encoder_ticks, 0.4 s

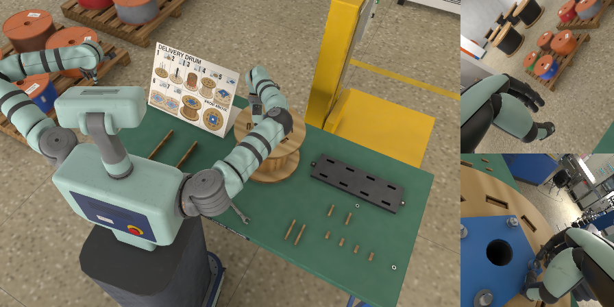R joints 89 45 -94 64 -116 138 -33, 479 -249 195, 0 1 -100, -97 -26 0, 12, tips 14 22 91, 14 56 92, 5 36 62. L joints 100 93 -86 126 122 -128 161, 398 377 348, 0 0 -100, -41 -91 0, 27, tips 13 -20 104, 18 -59 105, 3 -59 105. Torso joints 346. Base. Camera -380 -450 1289, 54 20 -82, 33 -95 -1
3056,2558,974,2778,730,3616,1669,12,14,22,91,14,56,92,5,36,62,3191,3107,1074,3478,3439,590,3880,27,13,-20,104,18,-59,105,3,-59,105,346,0,0,2048

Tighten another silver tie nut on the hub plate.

3151,2585,862,3034,587,3470,1379,11,14,22,90,14,56,92,5,37,62,3192,3108,1074,3478,3441,590,3880,27,13,-20,104,18,-59,105,3,-59,105,346,0,0,2048
